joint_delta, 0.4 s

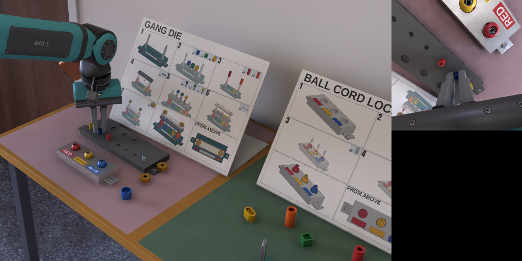R joints 10 -1 114 0 67 -50, 617 -94 37, 0 0 -100, -65 76 0, 9. Camera -413 -825 837, 77 35 -54, 43 -90 3

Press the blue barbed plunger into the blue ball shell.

R553498478538612329491
